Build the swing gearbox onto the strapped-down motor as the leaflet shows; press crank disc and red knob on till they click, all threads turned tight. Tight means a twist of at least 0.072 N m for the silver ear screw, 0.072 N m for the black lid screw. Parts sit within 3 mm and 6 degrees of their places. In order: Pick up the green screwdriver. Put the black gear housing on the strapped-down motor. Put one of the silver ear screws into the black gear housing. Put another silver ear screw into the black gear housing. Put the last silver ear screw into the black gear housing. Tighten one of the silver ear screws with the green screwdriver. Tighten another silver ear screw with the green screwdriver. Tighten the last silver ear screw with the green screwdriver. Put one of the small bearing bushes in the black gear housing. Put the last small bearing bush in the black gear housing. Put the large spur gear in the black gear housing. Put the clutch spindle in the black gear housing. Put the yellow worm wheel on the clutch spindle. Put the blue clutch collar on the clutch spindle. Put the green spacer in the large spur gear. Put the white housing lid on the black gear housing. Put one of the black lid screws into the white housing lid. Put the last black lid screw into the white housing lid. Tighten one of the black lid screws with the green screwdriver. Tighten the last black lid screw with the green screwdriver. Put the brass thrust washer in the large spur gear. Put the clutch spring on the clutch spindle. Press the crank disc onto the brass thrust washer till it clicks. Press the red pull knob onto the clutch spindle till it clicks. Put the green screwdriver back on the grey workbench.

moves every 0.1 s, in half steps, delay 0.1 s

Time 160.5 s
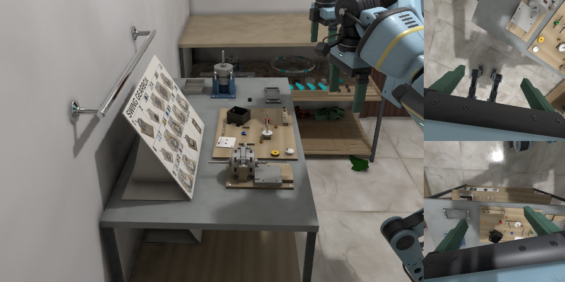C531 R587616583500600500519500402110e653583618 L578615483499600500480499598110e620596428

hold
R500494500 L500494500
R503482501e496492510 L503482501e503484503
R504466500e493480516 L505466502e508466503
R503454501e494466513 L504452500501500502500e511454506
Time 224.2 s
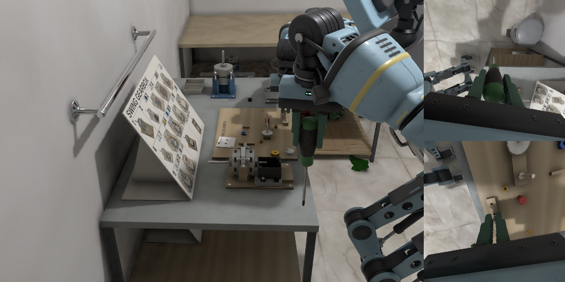C531 R560668577500600500401500511008e598613645 L543609424500600500404500529033e593589376

R493428459e456462472 Le502500499
R483460424e423466446
R478484403e410476434
R477496397e412480423
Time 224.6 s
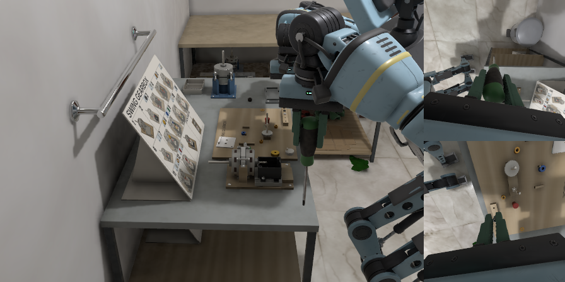C531 R558656569500600500401500511008e589606639 L543609424500600500404500529033e593589376

R478500398500498500500
R479500397
R477498397
R477500397
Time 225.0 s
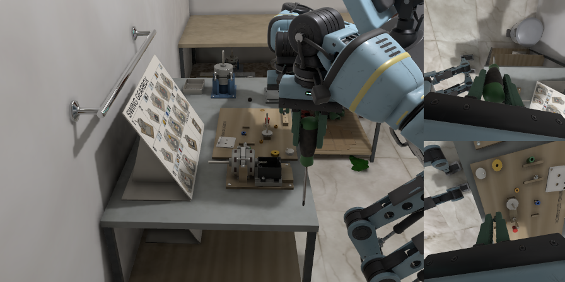C531 R553655543500600501400500510008e571602621 L543609424500600500404500529033e593589376

R478500398e451490405
R479500397e458488402
R478500396e464494400
R477500397498498501500e472498400
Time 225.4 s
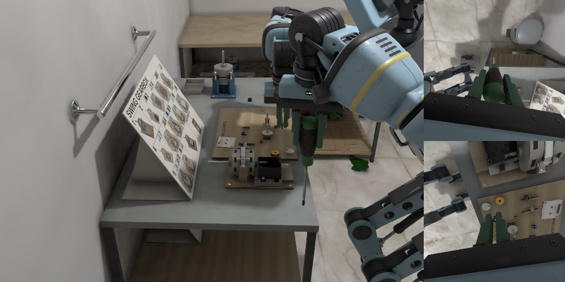C531 R549655524500600501400500510008e560600600 L543609424500600500404500529033e593589376

R477498397e479498400
R478498398e485500398
R478500398e493498400
R478504403e498504403
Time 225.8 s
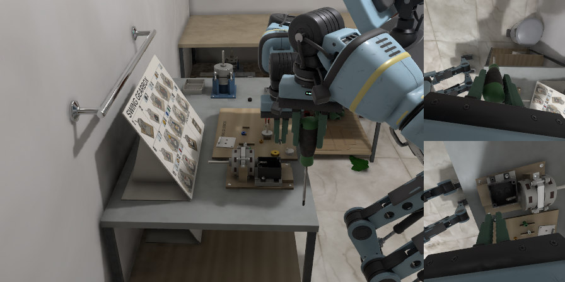C531 R543655499500600500400500509008e554600578 L543609424500600500404500529033e593589376

R483520427
R487534450
R494548477
R498554494
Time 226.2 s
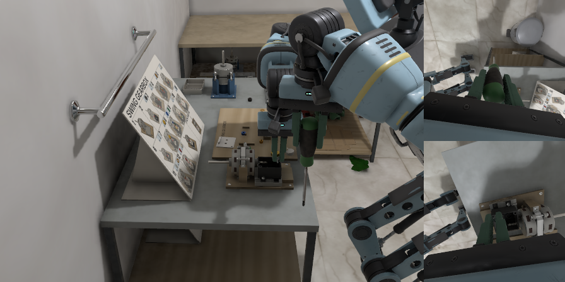C531 R540660484500600500400500509008e554603561 L543609424500600500404500529033e593589376

R500552500
R500542500
R500526500
hold
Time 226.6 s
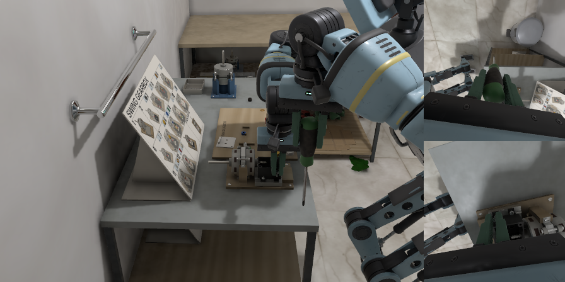C531 R540670484500600500400500509008e554608560 L543609424500600500404500529033e593589376

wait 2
R500502503
R500504503
R500506503
R501506504
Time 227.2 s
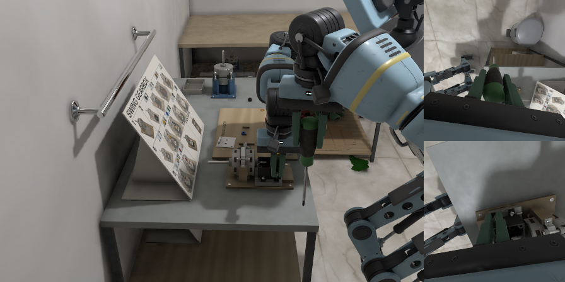C531 R540671484500600500400500509008e554609560 L543609424500600500404500529033e593589376

R501508504
R500510503
R500510500
R500510500
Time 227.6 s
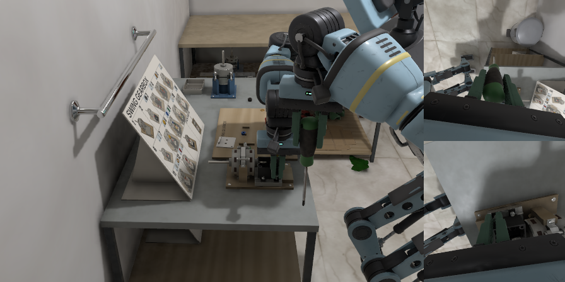C531 R540672485500600500400500509008e554610561 L543609424500600500404500529033e593589376

R500512500
R500512500
R500508500
R500500500
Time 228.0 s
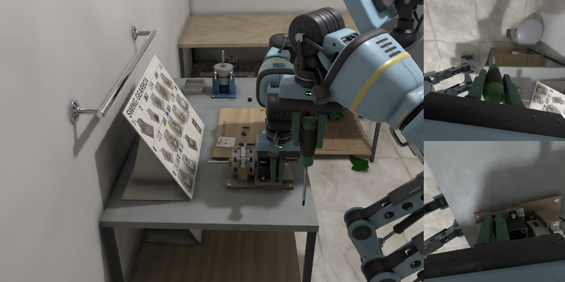C531 R540675485500600500400500509008e553611561 L543609424500600500404500529033e593589376

hold
hold
hold
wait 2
R500500500500500500510
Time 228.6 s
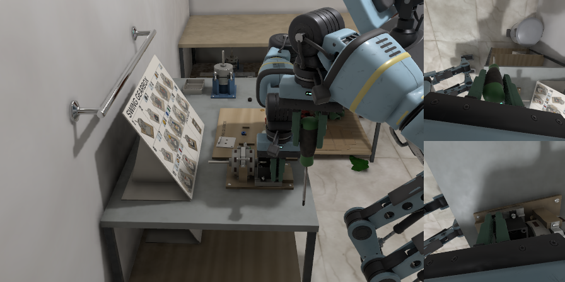C531 R540675485500600500400500509008e553611561 L543609424500600500404500529033e593589376

R499500498500500500507
hold
R500500500
R500490500
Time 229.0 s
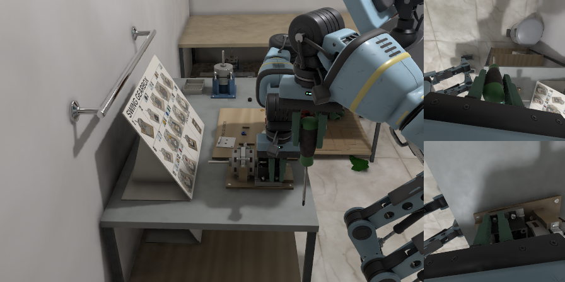C531 R540675485500600500400500509015e553611561 L543609424500600500404500529033e593589376

R500466500
R502440506500500500503
R505424521
R508432543
